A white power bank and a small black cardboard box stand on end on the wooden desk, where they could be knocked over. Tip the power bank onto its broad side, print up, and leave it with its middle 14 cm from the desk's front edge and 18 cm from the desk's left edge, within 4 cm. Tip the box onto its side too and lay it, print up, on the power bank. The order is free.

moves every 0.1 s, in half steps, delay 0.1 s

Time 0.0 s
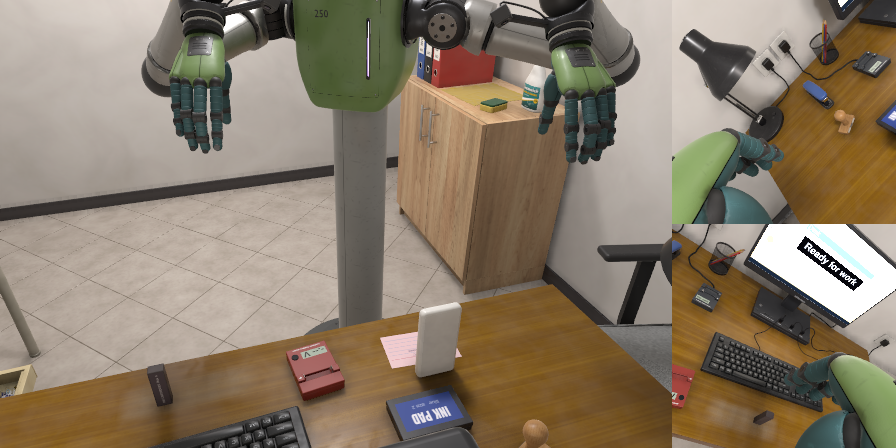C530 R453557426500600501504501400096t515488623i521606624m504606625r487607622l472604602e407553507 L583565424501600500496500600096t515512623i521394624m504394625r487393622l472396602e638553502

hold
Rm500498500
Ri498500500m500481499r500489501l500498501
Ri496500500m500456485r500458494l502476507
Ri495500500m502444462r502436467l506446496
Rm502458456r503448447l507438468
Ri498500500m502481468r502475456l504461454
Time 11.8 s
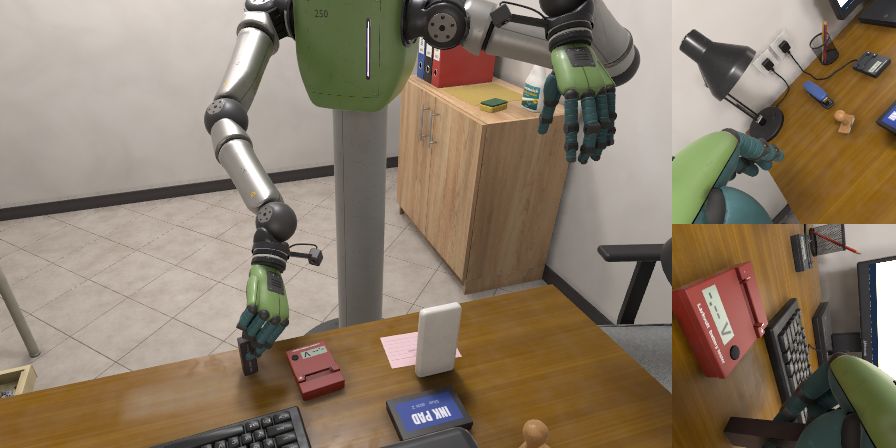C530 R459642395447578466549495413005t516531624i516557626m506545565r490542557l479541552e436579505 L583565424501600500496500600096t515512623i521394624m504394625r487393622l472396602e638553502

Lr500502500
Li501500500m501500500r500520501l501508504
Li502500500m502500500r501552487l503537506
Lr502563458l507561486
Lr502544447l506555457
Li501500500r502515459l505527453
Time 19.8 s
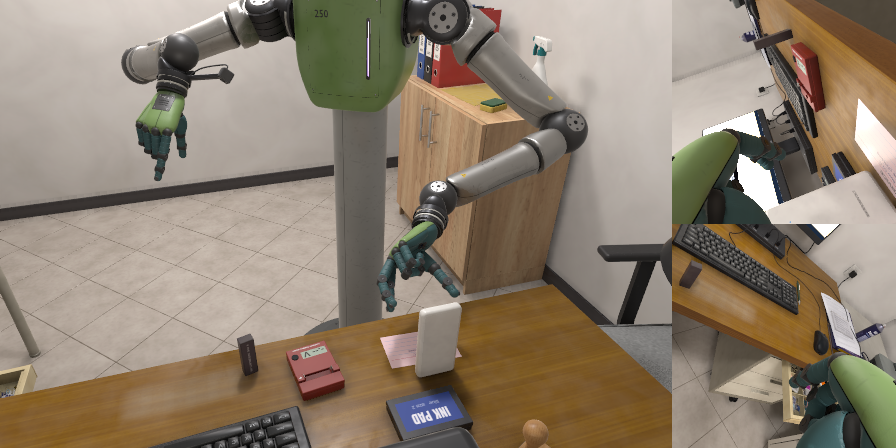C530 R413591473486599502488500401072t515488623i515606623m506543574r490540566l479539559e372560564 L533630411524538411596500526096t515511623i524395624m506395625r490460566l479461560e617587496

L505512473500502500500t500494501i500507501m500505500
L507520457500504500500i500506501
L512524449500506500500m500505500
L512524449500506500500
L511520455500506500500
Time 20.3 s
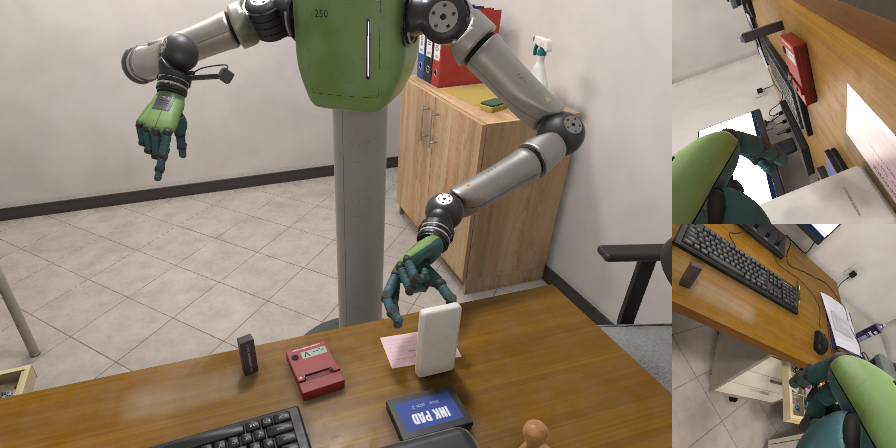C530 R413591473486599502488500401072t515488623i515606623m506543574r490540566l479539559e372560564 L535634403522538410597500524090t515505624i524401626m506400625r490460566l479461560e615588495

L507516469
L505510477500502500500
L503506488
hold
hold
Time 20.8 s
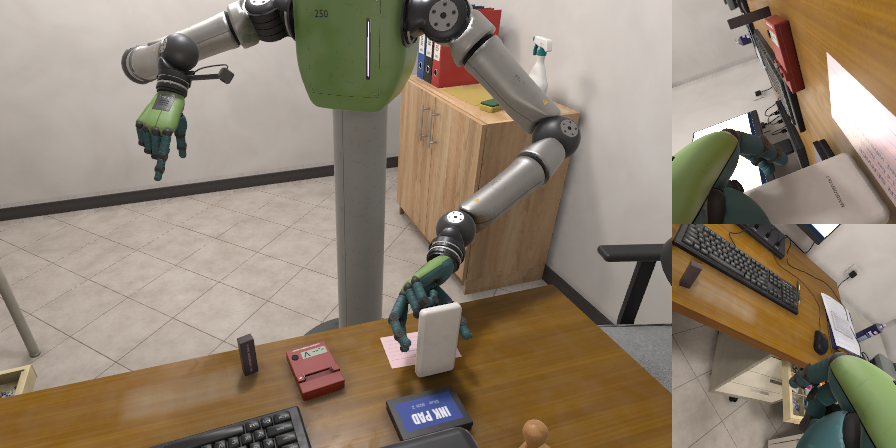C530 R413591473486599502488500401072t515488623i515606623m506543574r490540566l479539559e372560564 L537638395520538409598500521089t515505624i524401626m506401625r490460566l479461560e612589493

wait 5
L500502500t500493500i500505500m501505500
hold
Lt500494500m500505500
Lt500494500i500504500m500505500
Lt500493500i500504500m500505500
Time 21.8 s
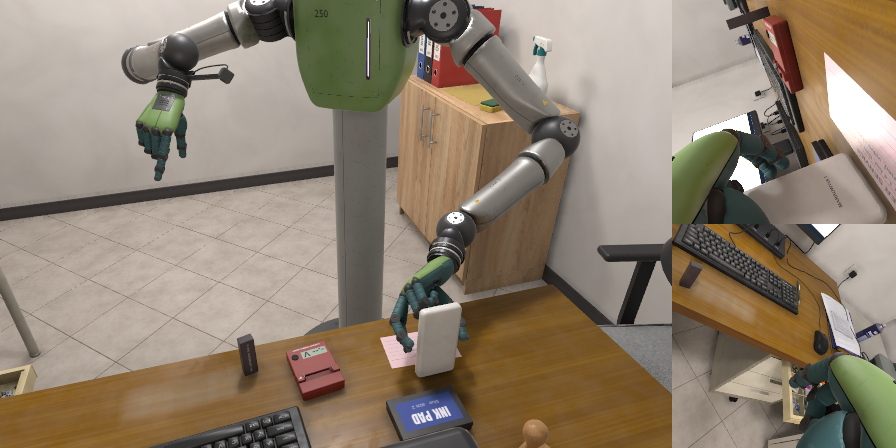C530 R413591473486599502488500401072t515488623i515606623m506543574r490540566l479539559e372560564 L537638395520538409598500521077t515498624i524406626m506406625r490460566l479461560e612589493

Li500504500m500505500
Lt500499500i500504500m500505500
Li500504500m500505500
Li500504500m500501500
Li500504500m500499500
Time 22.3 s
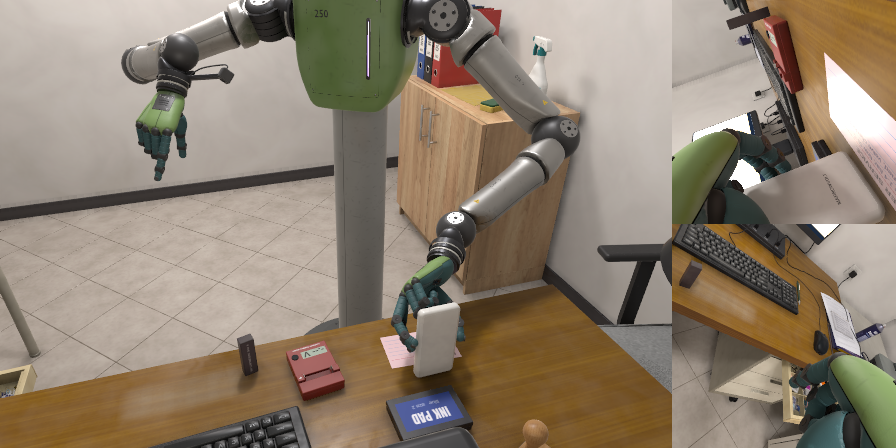C530 R413591473486599502488500401072t515488623i515606623m506543574r490540566l479539559e372560564 L537638395519538409598500521067t515495624i524413626m506413625r490460566l479461560e612589493

Li500504500
Lt500493501i500501500m500503500
Lt500483500i500505500m500508499r500500497l500500498
Lt501475498i499509500m500512498l501500497
Lt501475497i499512499m500512498r500500497
Lr500500497l501499497
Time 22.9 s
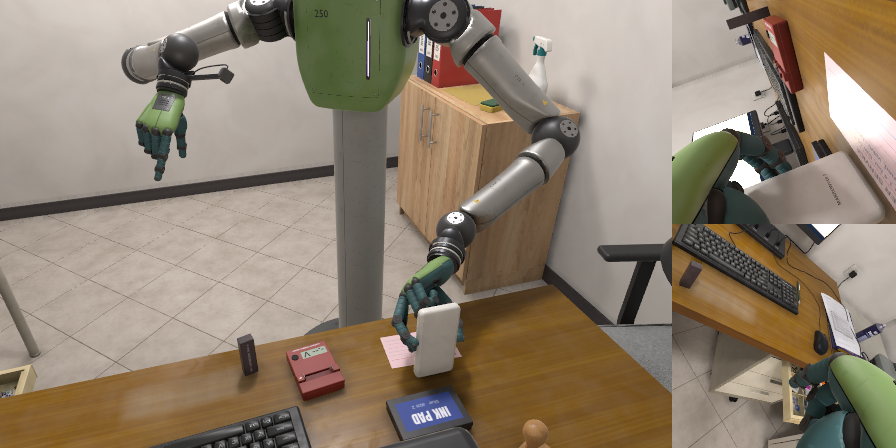C530 R413591473486599502488500401072t515488623i515606623m506543574r490540566l479539559e372560564 L537638395520538409598500521063t515492625i524414625m507414625r490460563l479461557e612589493

Li499513499r500500497
Lm499512498r500500497l500500498
Lr500500497l500500498
L502490501502500501500
L503474502506498501500r500499497l500499498
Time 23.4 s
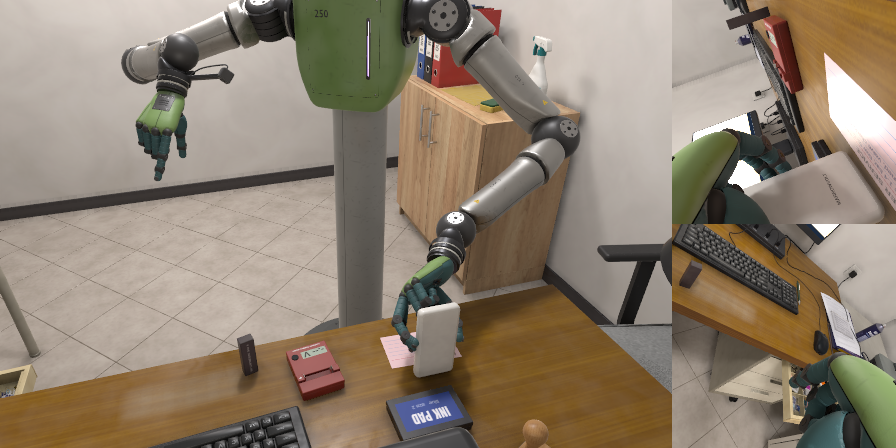C530 R413591473486599502488500401072t515488623i515606623m506543574r490540566l479539559e372560564 L537638395519538410598500521063t515492625i524414625m506414625r490460559l479460554e613588493

L508464502512494503500
L514464504520490505500
L522478506528488508500r499499499l500499498
L526492507533488508500
L526500507533488511500
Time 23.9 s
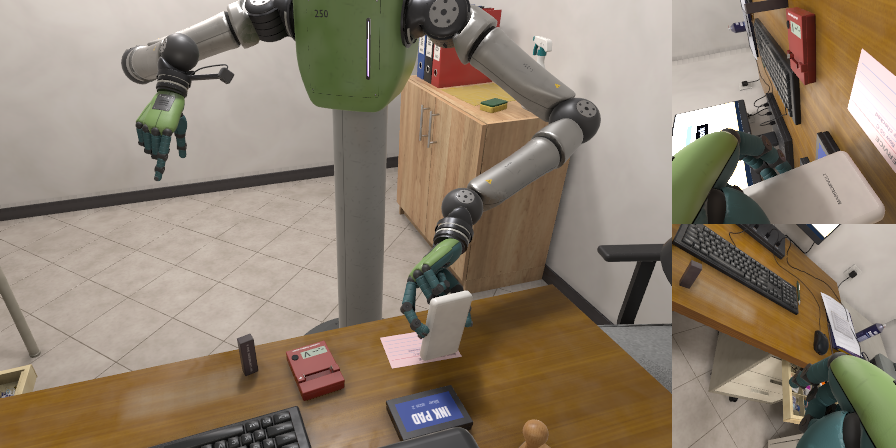C530 R413591473486599502488500401072t515488623i515606623m506543574r490540566l479539559e372560564 L542632397525557422595500530063t516492625i524414625m506414625r490459557l478459551e619576486

L526504507532486512500r500498499
L526506507532486512500
L527504505532486512500
L529504506534486513500e510460487
L529504506533486515500e511462490
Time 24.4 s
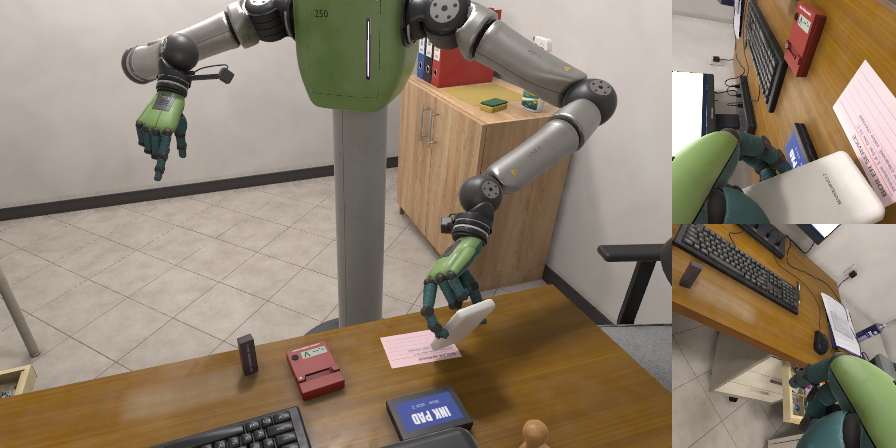C530 R413591473486599502488500401072t515488623i515606623m506543574r490540566l479539559e372560564 L550634399526580446590500543063t516492625i524414625m506414625r490457556l478459551e622566483

L529506506530486516500e509468494
L529506506530486516500
L530504504531486519500
L528506503530486520500
L530506504530486520500
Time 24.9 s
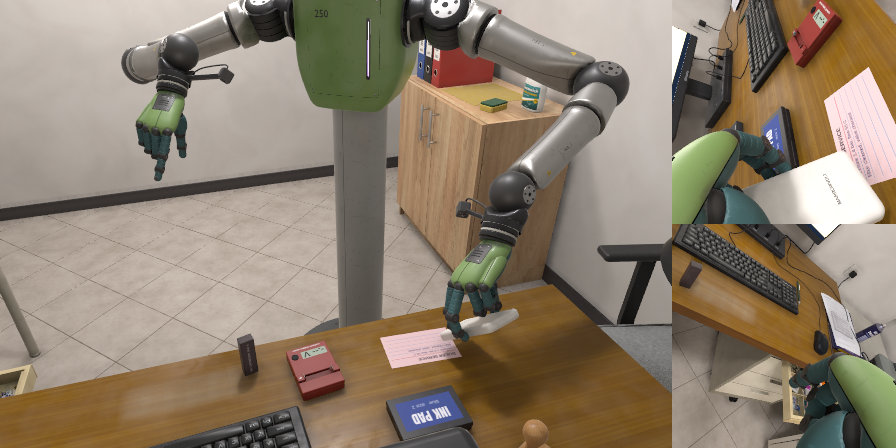C530 R413591473486599502488500401072t515488623i515606623m506543574r490540566l479539559e372560564 L558636401517595473584500555063t516492625i523414625m506414625r490457556l478459551e624558482

L529508506530486520500
L529506506529486522500
L531506507527486521500
L532506505527486521500
L530508504526486523500
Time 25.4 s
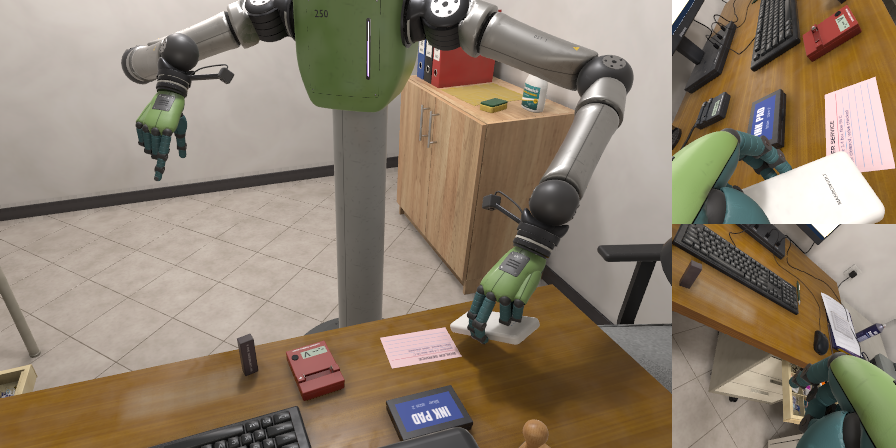C530 R413591473486599502488500401072t515488623i515606623m506543574r490540566l479539559e372560564 L566638404500600500575500566063t515492625i523414625m506414625r490457556l478459551e626557483

L529514506527486525500
L532518505525486524500
L530524504523488523500
L526528504520488521500
L519528504513490517500
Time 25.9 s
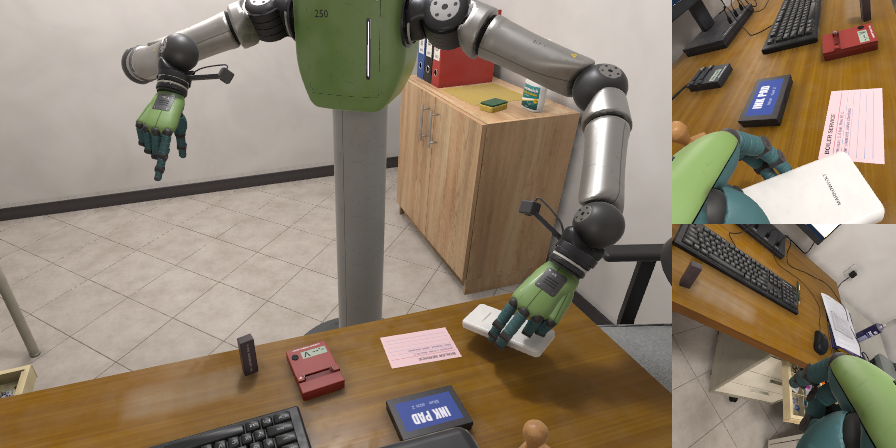C530 R413591473486599502488500401072t515488623i515606623m506543574r490540566l479539559e372560564 L573644406478595520566500575063t515492625i523414625m506414625r490457556l478459551e624563484

L512524503509494512500
L508516502506496506500
hold
L500500500500500500500
hold
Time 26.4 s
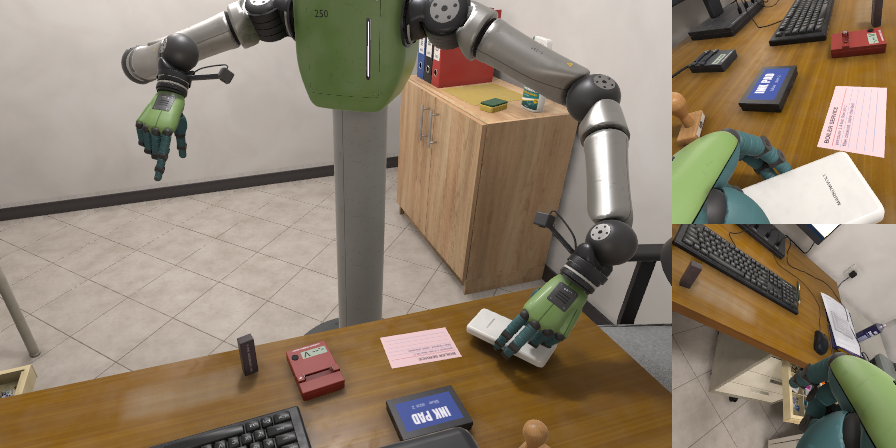C530 R413591473486599502488500401072t515488623i515606623m506543574r490540566l479539559e372560564 L575648407471593523564500577063t515492625i523414625m506414625r490457556l478459551e623566484

hold
L501500498
L501504498
L501508498
L504510498
L502508497502500501500
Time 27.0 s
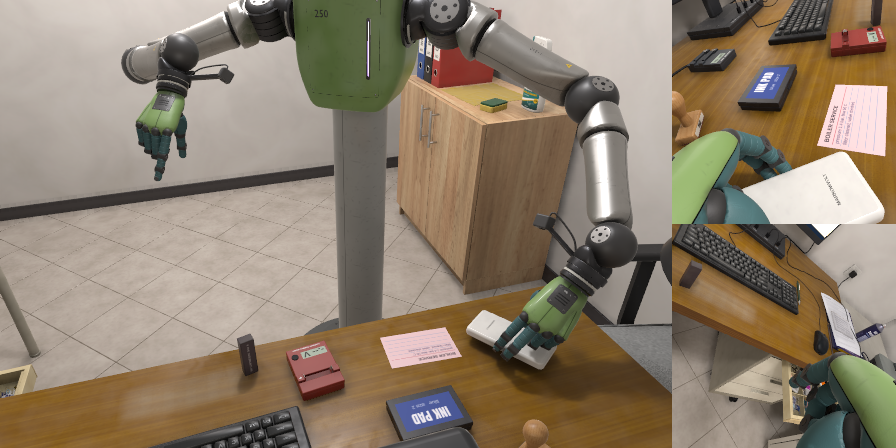C530 R413591473486599502488500401072t515488623i515606623m506543574r490540566l479539559e372560564 L575649406472593523564500577063t515492625i523414625m506414625r490457556l478459551e622567484

L499508497
L501508498
L503508499
L500508500
L500510500
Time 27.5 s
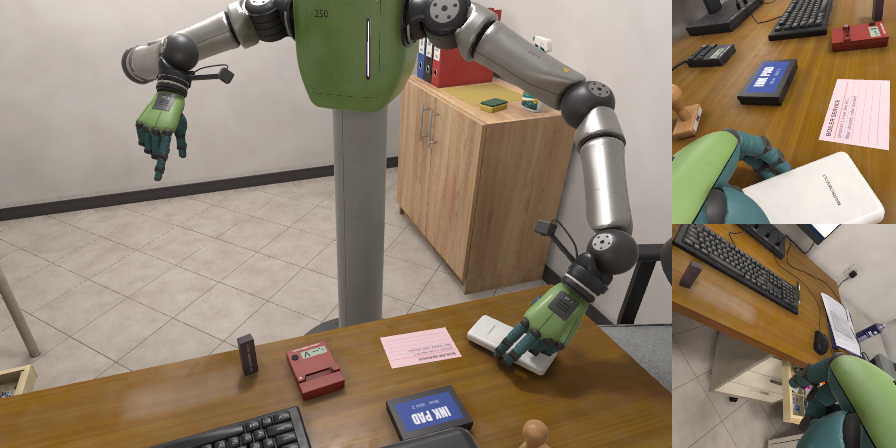C530 R413591473486599502488500401072t515488623i515606623m506543574r490540566l479539559e372560564 L575652406471593524564500577062t515492625i523414625m506414625r490457556l478459551e620569483

L500498500
Li499511500m500510500
hold
hold
hold
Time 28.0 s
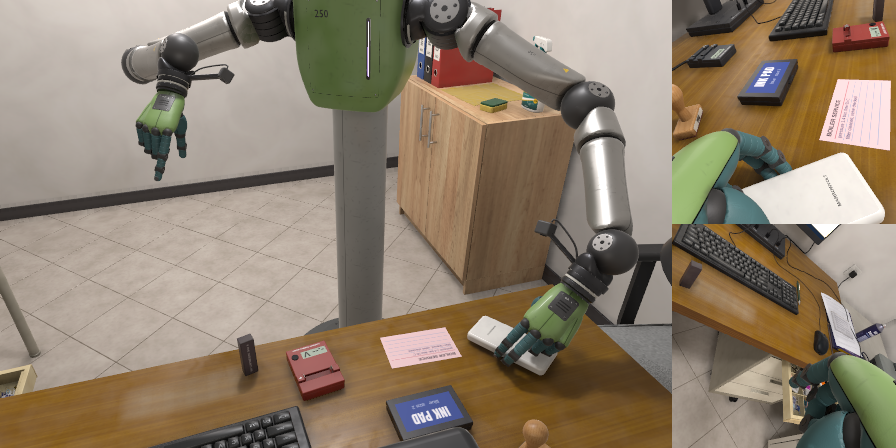C530 R413591473486599502488500401072t515488623i515606623m506543574r490540566l479539559e372560564 L575651406471593524564500577063t515492624i523415626m507414625r490457556l478459551e620569483

hold
Lt501487499i499507500m500506499
Lt500499500i500501500m500501500
L501498503t500501500i500499500m500499500
L501492503t500501500i500498500m500498500
L500478500t500501500i500497500m500498500
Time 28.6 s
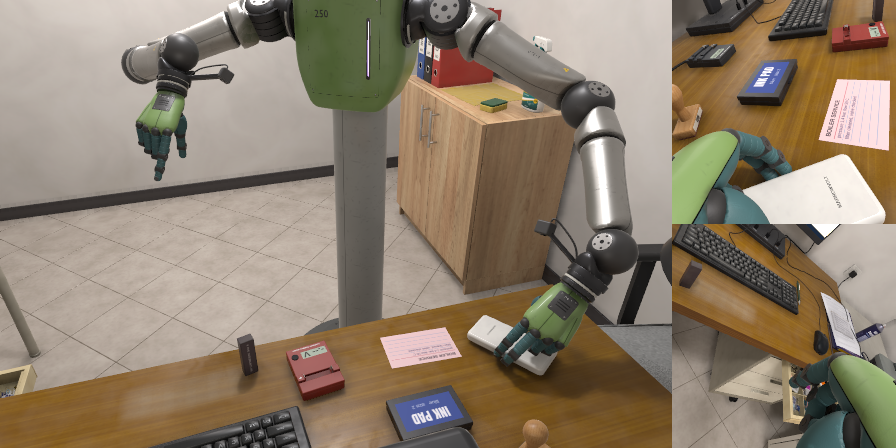C530 R413591473486599502488500401072t515488623i515606623m506543574r490540566l479539559e372560564 L575651406471593524564500577066t514494624i523414626m507413625r490457556l478459551e621568484

L497462498t500502500i500497500m500497500
L486442501498502496500t500508500i500492500m500493500r500501502l500501502
L471426501496504495500t501512500i500487500m500488500r500502506l501502505
L453428500494506494500t501516499i500487500m500484500r500501504l500501504
L444442496494508491500i500492499r500503504
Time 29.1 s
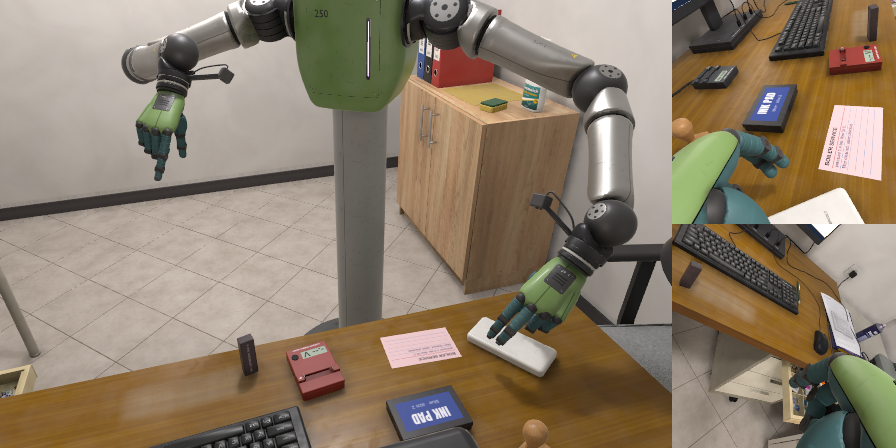C530 R413591473486599502488500401072t515488623i515606623m506543574r490540566l479539559e372560564 L569635405475594522566500575092t515506624i523399626m507400626r490459560l478460555e625560484

L448458497494508491500i500496499r500502504l500500502
L463474499496506495500i500497499
L482488499
Lr500499502l500500502
L500500500
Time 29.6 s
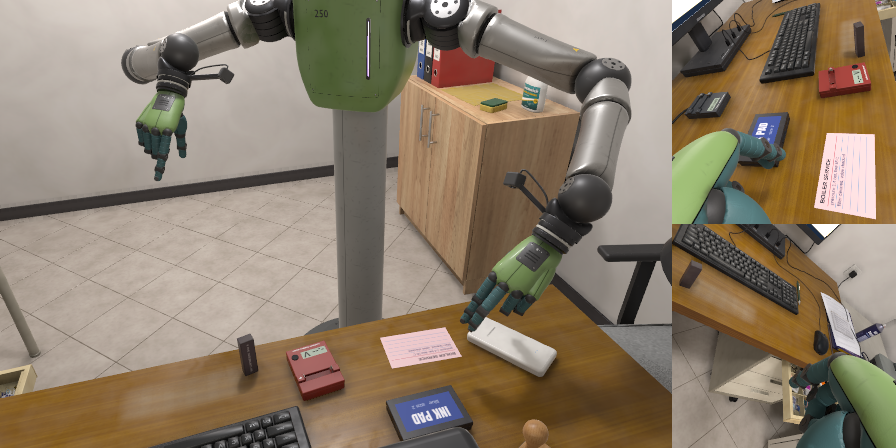C530 R413591473486599502488500401072t515488623i515606623m506543574r490540566l479539559e372560564 L561629405479596520569500572096t515512623i523394624m507394626r490460565l478460558e624558482

hold
Ll501500501
hold
Li499500500m499511500
Li496500500m498539491
Li493500499m499557468
Li493500499m500548452l500501501
Lm502524460
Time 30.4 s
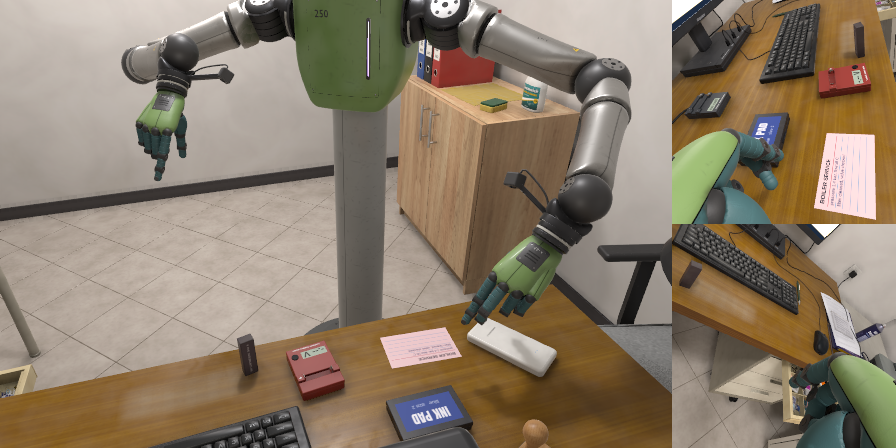C530 R413591473486599502488500401072t515488623i515606623m506543574r490540566l479539559e372560564 L561629405479596520569500572084t515512623i520395624m504432616r490460566l479460559e624558482

hold
Lm500501493
hold
hold
L484498500498502499500t500490502i500503501
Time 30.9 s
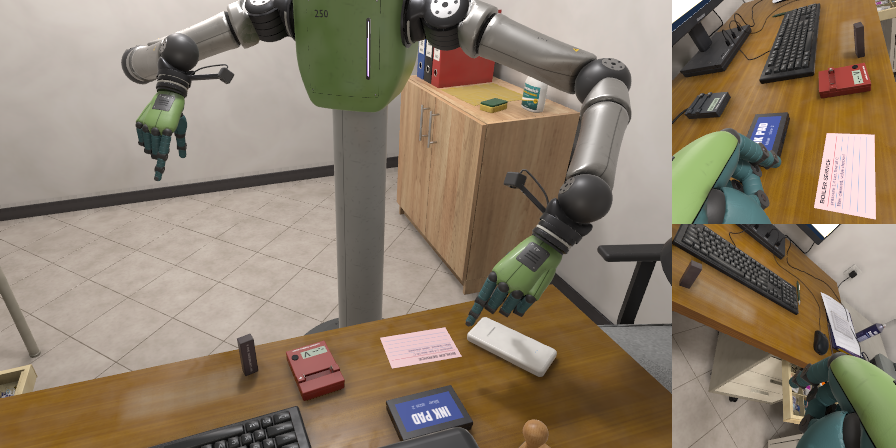C530 R413591473486599502488500401072t515488623i515606623m506543574r490540566l479539559e372560564 L561629405479596520569500572070t515512623i515398625m506456574r490460566l479461560e624558482

L464496497498502496500t500485502i500509501
L442492495496504495500t500483501i500511500
L424488494494506494500t500488500i500509499e474504473
L408486494492508493500t500491500i500508499
L401484494491508492500i500504500
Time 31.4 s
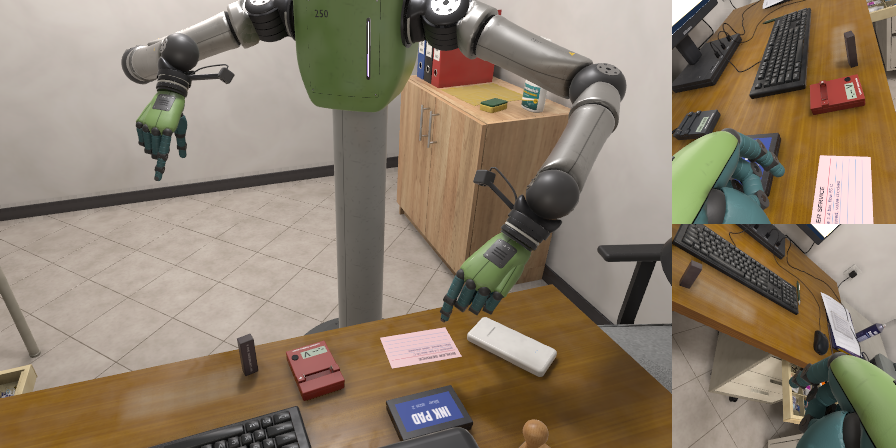C530 R413591473486599502488500401072t515488623i515606623m506543574r490540566l479539559e372560564 L544627403484597517572500569044t515493624i515412625m506456574r490460566l479461560e618560476

L394484494491508492500i500501500
L395482493491506492500t500493499i500506500m500500499l500500499
L395482493491506492500t500499500i500502500m501500500l500499500
L397484492491508492500t500495500i500507500m500500499
L395484493491508492500t500503500i500499500m500500501
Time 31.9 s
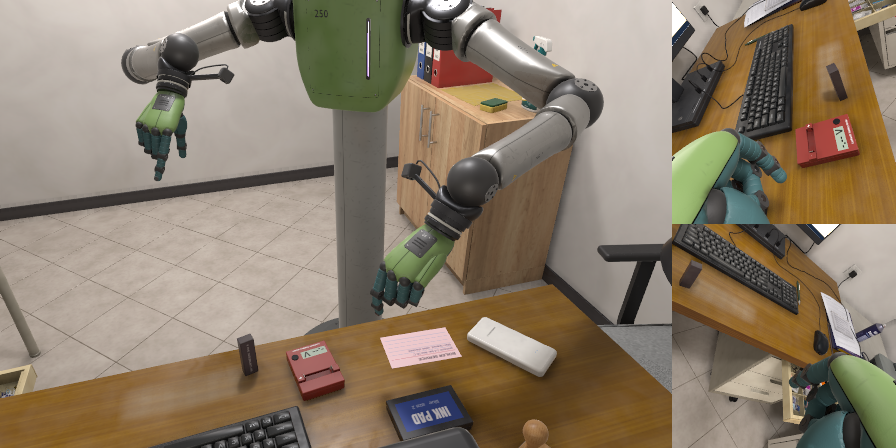C530 R413591473486599502488500401072t515488623i515606623m506543574r490540566l479539559e372560564 L516623401492599509577500563035t515487624i515418625m506456574r490460566l478461559e602564465

L396484494491508492500e423502461
L396486494490508494500l500501500e419500463
L396486494490508494500e415502467
L396490494491508495500e410502471
L392496493491508495500e405500475
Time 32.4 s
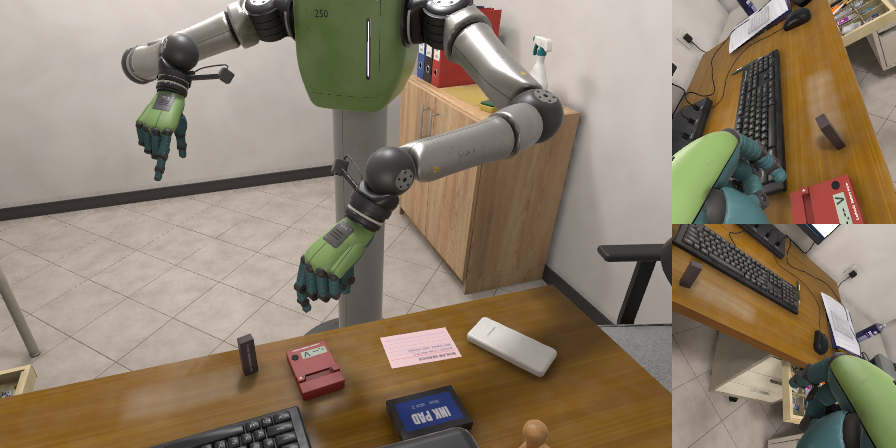C530 R413591473486599502488500401072t515488623i515606623m506543574r490540566l479539559e372560564 L488619399499600502582500557038t515490624i515417625m506456575r490460566l478461560e579565456

L395502493490508494500
L398508495490508494500
L408514494491506495500
L421518495493504496500
L444518496494504499500
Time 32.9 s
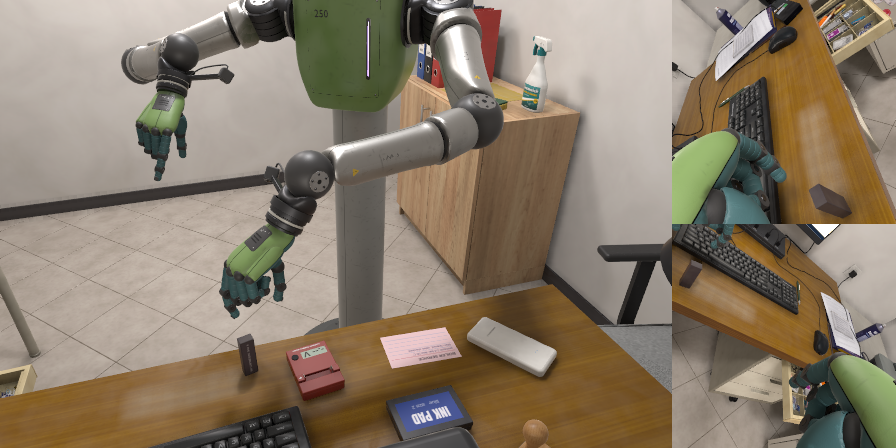C530 R413591473486599502488500401072t515488623i515606623m506543574r490540566l479539559e372560564 L462622396504600494586499552038t515490624i515416625m506456575r490460566l478461560e553565453

L463514499496502500500
L485508498
hold
hold
hold
L502512497500502500500t500494500i500505500
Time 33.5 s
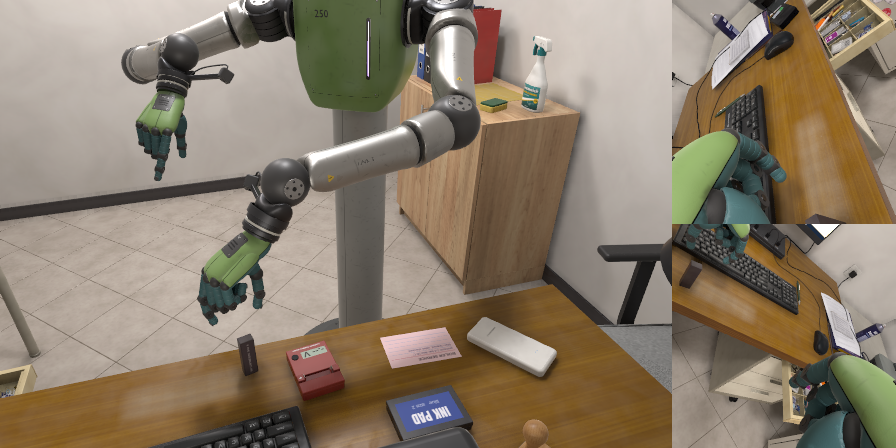C530 R413591473486599502488500401072t515488623i515606623m506543574r490540566l479539559e372560564 L457624396504600492586500551038t515490624i515416625m506456575r490460566l478461560e548566454

L506526494500504500500
L510542492500504500500i500505500
L511550490500504500500m500500499
L507550492t500491499i500510499m500500498r500500499l501499498
L506546494t499500500i500502500m500500499r500500501l501500500
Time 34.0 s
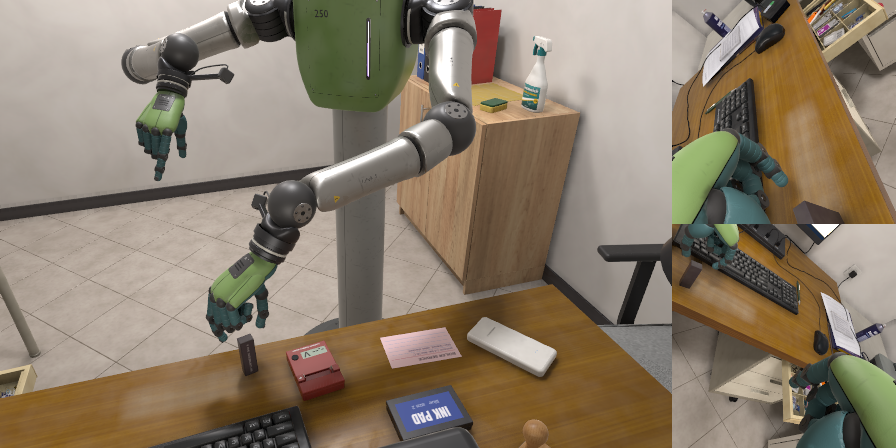C530 R413591473486599502488500401072t515488623i515606623m506543574r490540566l479539559e372560564 L459635394505600492588500548028t515483624i515424625m506456574r490460566l478461559e546570456

L503536495t500491499i500510499m500500499r500500499l501500499
L501526498t500503500i500496500m500500501r500500501l500500501
L500512500
Lt500505501
hold
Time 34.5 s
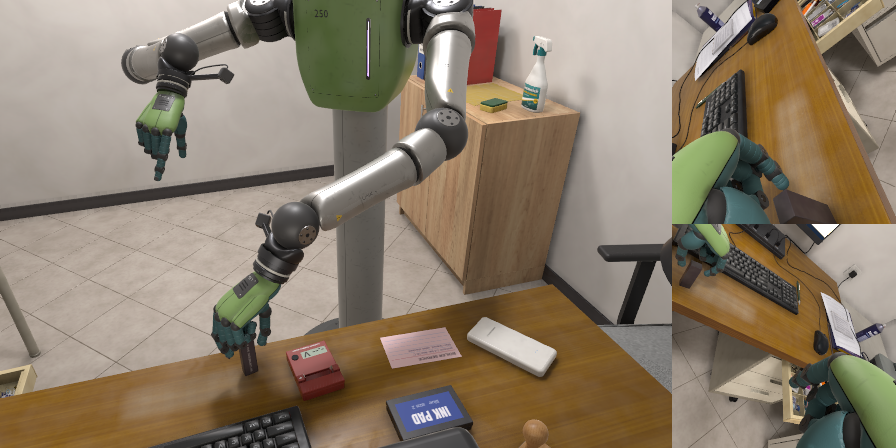C530 R413591473486599502488500401072t515488623i515606623m506543574r490540566l479539559e372560564 L460640394505600492588500548028t515483624i515423625m506456574r490460566l479461560e544573458

hold
Lt500496500i500502500
Lt500493500i500504500
hold
Lt500495500i500504500
Lt500496500i500504500
Lt500496500
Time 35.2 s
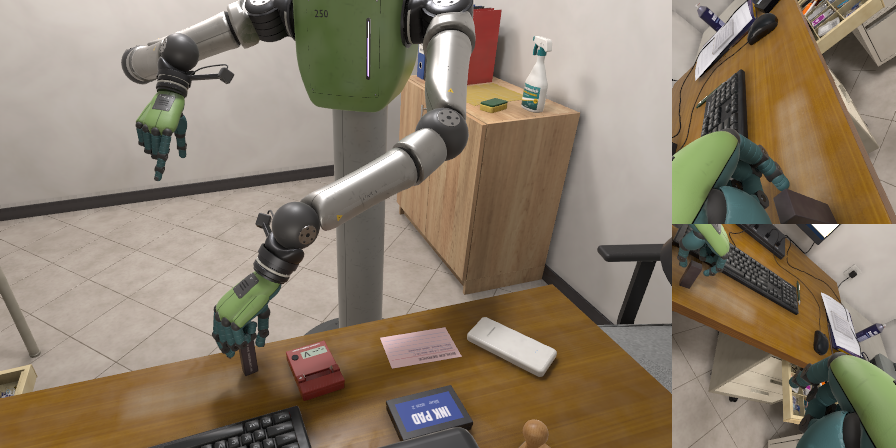C530 R413591473486599502488500401072t515488623i515606623m506543574r490540566l479539559e372560564 L460640394505600492588500548019t515476625i516427625m506456574r490460566l479461560e544573458

Lt500496500i500503500
Lt500495500i500504500
Lt500495500
Lt500496500i500504500
Lt500495500
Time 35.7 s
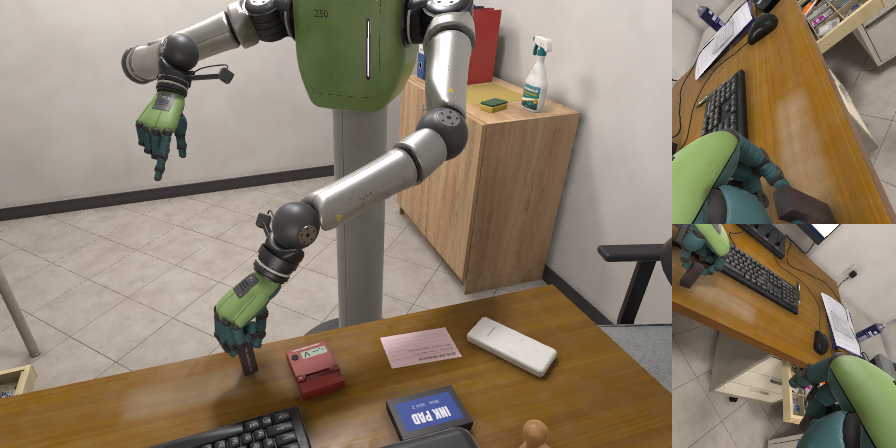C530 R413591473486599502488500401072t515488623i515606623m506543574r490540566l479539559e372560564 L460640394505600492588500548011t515470625i516432625m506456574r490460566l479461560e544573457

Lt500497499i500502500
Lt500493498i500506499m500500497r500500497l500500498
Li500507498
Lt501493498i501508498m500500497r500500497l501500497
Li501508498m500500497r500500497
